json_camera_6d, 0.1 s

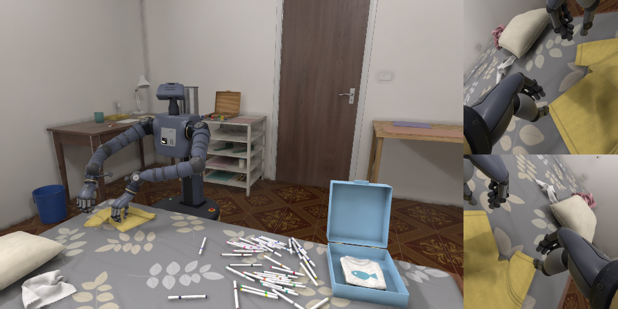R -749 294 1517, 0 96 28, -1 28 -96, 17, tips 16 33 124, 21 64 125, 4 65 125, -12 66 121, -27 68 109. L -572 328 1472, 1 96 28, 73 -19 66, 21, tips 15 -29 125, 21 -65 125, 4 -65 125, -12 -65 122, -28 -68 110. Base. Camera 791, 0 -96 -28
{"right": {"position": [-0.749, 0.294, 1.517], "rotation": [1.000, 0.008, -0.013, -0.015, 0.279, -0.960], "gripper": 0.017, "thumb": [0.016, 0.033, 0.124], "index": [0.021, 0.064, 0.125], "middle": [0.004, 0.065, 0.125], "ring": [-0.012, 0.066, 0.121], "little": [-0.027, 0.068, 0.109]}, "left": {"position": [-0.572, 0.328, 1.472], "rotation": [-0.683, -0.197, 0.703, 0.730, -0.193, 0.655], "gripper": 0.021, "thumb": [0.015, -0.029, 0.125], "index": [0.021, -0.065, 0.125], "middle": [0.004, -0.065, 0.125], "ring": [-0.012, -0.065, 0.122], "little": [-0.028, -0.068, 0.110]}, "base": [0.000, 0.000, 0.000]}

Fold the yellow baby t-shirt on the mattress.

{"right": {"position": [-0.750, 0.324, 1.516], "rotation": [1.000, -0.004, 0.027, 0.027, 0.274, -0.961], "gripper": 0.021, "thumb": [0.015, 0.029, 0.125], "index": [0.021, 0.065, 0.126], "middle": [0.004, 0.065, 0.125], "ring": [-0.012, 0.066, 0.121], "little": [-0.028, 0.068, 0.109]}, "left": {"position": [-0.574, 0.349, 1.475], "rotation": [-0.674, -0.199, 0.712, 0.739, -0.189, 0.647], "gripper": 0.021, "thumb": [0.015, -0.029, 0.124], "index": [0.021, -0.065, 0.125], "middle": [0.004, -0.066, 0.125], "ring": [-0.012, -0.065, 0.122], "little": [-0.028, -0.068, 0.110]}, "base": [0.000, 0.000, 0.000]}
